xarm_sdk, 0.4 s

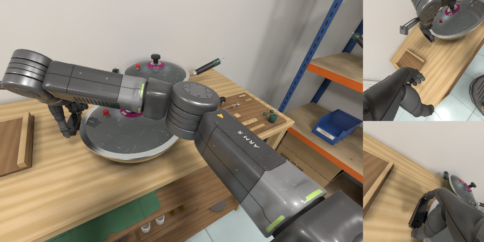R 636 17 101, 0 0 -100, 95 -31 -1, 88, tips 15 -2 124, 24 102 126, 7 100 125, -10 43 56, -22 42 51. L 422 240 202, -25 9 -96, -91 33 26, 67, tips 15 -6 124, 21 -88 126, 4 -87 125, -12 -88 122, -27 -87 110. Base. Head -30 33. Camera 138 -42 460, 65 -42 -64, -50 -87 7
right.set_servo_cartesian([636.3, 16.7, 101.3, -179.7, -0.1, 71.8])
right.set_gripper_position(780)
right.move_thumb(15.5, -1.9, 124.4)
right.move_index(23.7, 101.9, 125.6)
right.move_middle(6.6, 100.4, 125.2)
right.move_ring(-10.2, 42.6, 55.8)
right.move_little(-21.8, 41.6, 51.3)
left.set_servo_cartesian([422.3, 239.9, 201.6, 164.8, -0.2, -110.0])
left.set_gripper_position(590)
left.move_thumb(14.5, -5.9, 124.4)
left.move_index(21.2, -87.8, 125.6)
left.move_middle(4.1, -87.3, 125.2)
left.move_ring(-12.1, -87.5, 122.0)
left.move_little(-27.0, -86.9, 109.8)
base.move(0.0, 0.0, 0.0)
head.move(-30.0, 33.1)

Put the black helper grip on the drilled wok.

right.set_servo_cartesian([636.0, 17.4, 101.1, -179.7, -0.1, 71.8])
right.set_gripper_position(817)
right.move_thumb(15.4, -5.3, 124.4)
right.move_index(23.6, 102.6, 125.8)
right.move_middle(6.6, 103.3, 125.2)
right.move_ring(-10.5, 42.1, 56.0)
right.move_little(-21.1, 40.7, 52.1)
left.set_servo_cartesian([422.2, 240.2, 201.5, 164.8, -0.1, -110.0])
left.set_gripper_position(589)
left.move_thumb(14.7, -6.4, 124.4)
left.move_index(21.1, -88.4, 125.5)
left.move_middle(4.2, -87.8, 125.2)
left.move_little(-27.6, -90.2, 108.3)
base.move(0.2, 0.1, 0.0)
